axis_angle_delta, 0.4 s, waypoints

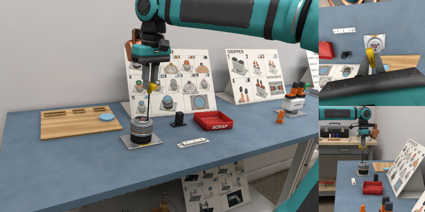R 478 135 1051, 0 -1 -100, -8 100 -1, 17. Camera -116 491 1258, 77 -52 -37, -53 -84 8

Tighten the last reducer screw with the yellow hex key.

position: -0.1 0.1 -0.1; rotation: 0.01 0.00 1.00 57.9; gripper: 0.9
